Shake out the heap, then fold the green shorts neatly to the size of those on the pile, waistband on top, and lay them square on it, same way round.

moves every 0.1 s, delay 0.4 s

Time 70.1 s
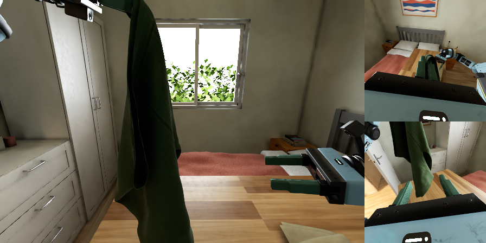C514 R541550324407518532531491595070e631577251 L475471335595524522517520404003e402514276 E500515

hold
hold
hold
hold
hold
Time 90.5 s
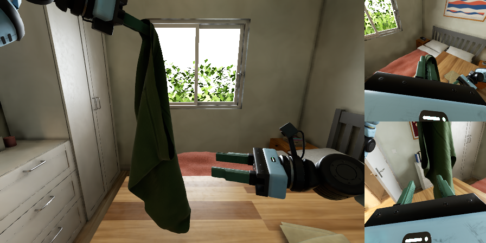C514 R512549330406506534534500594056e625557265 L473473361572524565562520424003e404510274 E500515

R474498510501507501500e472457513
R475499511500506501500e472468513
R476500511
R477501512500501500500
R478500513
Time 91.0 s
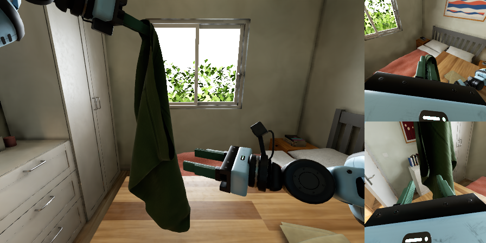C514 R498548334411504545545500589056e616538272 L473473361572524565562520424003e404510274 E500515

R480501512
R483501511
R490501507
hold
hold
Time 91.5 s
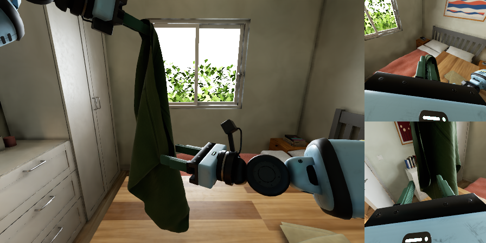C514 R485548340412503548548500588056e602529279 L473473361572524565562520424003e404509274 E500515

hold
R500500500
hold
hold
hold
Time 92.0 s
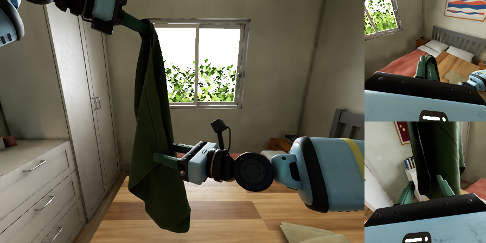C514 R481548342412503548548501588056e597530282 L473473361572524565562520424003e404510274 E500515

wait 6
R500500500500500500460
R500500500500500500460
R500499500500500500460
R500499500500500500463
hold
hold
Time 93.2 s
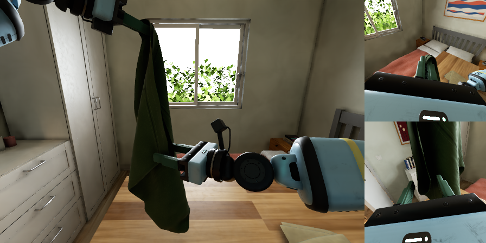C514 R481548343412503548548501588051e597530282 L473473361572524565562520424003e404510274 E500515

hold
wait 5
R508497499499498497500 L499501498499501500500
R516494499498496495500 L497503495498503501500
R521490499498495494500 L496505494497504502500
R521490499497495493500 L496506494496505502500
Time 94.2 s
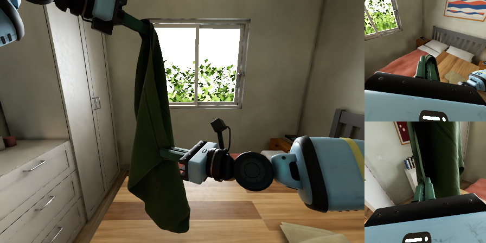C514 R481548343413503548548501588003e597530282 L473473361572524565562520424003e404510274 E500515

R521489499497495493500 L495507494496505502500
R522488499497494493500 L494507493496505502500
R524487499497493492500 L494508493495506503500
R524485499496493492500 L495509492495506503500
R524484498496493492500 L496510492495506503500
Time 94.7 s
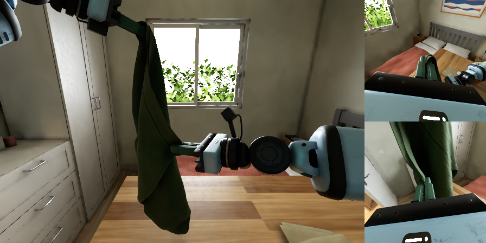C514 R489545342410513542543499591003e604531279 L472475359575529560557518420003e404510275 E500515

R523483498497493492500 L494511491495506502500
R523482498497493491500 L494511491495507503500
R522481498497494491500 L494512491495507503500
R522480499497495490500e494491501 L495512491495507503500
R522480500497497490500 L494513491496506504500
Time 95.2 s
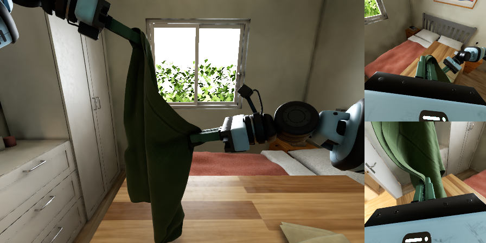C514 R501538342409528530531499595003e609533275 L469480355579538549548514413003e404511275 E500515

R521479500497497490500 L494514491496506505500
R520478499498497490500 L494515491496507505500
R519478499498498491500e488486502 L494515492496507504500
R518478499498498491500e486489504 L494516492497506504500
R518478500498498491500 L494516492497506504500
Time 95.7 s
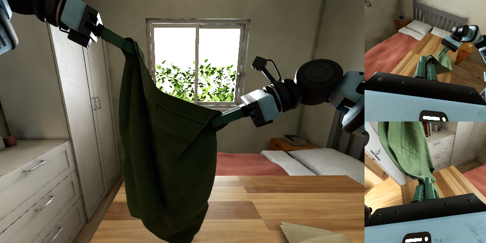C514 R514527342413544519521500598003e608528274 L466487350581546536536508407003e403513276 E500515

R516478500499498492500 L494515492497506504500
R514478499499498492500e479487505 L495515493496505504500
R514479499498498492500 L496515493497505504500
R512481500498498493500 L496514494497505503500
R510482499499498494500 L496512494497504502500
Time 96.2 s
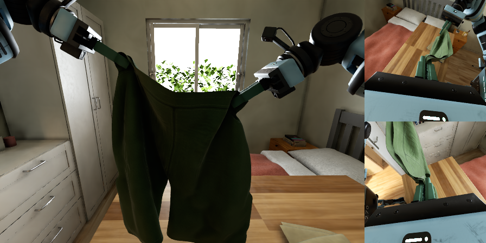C514 R524516342421560514517499599003e601520276 L463495345580555523525505403003e402515277 E500515

R506489499 L498507496498502502500
L499502498
R501500500
hold
hold
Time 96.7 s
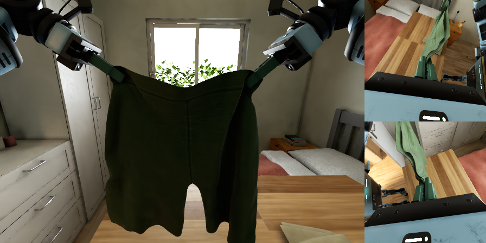C514 R531505342429570509513500599003e588512277 L460503342579561513516500401003e400518278 E500515

hold
hold
hold
hold
hold
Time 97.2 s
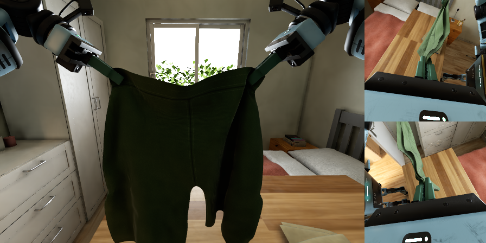C514 R531504342430571509513499599003e587511277 L460503342578561512516500401003e400518278 E500515

hold
hold
hold
hold
hold
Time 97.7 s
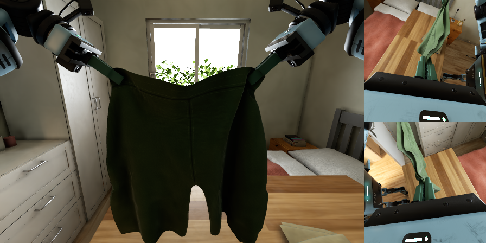C514 R531504342430571509513499599003e587511277 L460503342578561512516500401003e400518278 E500515

hold
hold
hold
hold
hold
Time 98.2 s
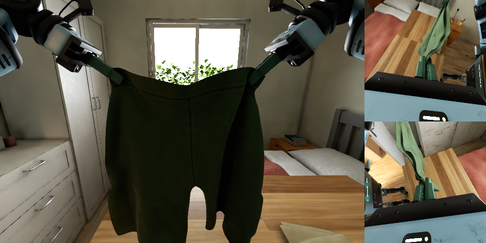C514 R531504342430571509513499599003e587511277 L460503342578561512516500401003e400518278 E500515

hold
hold
hold
hold
hold
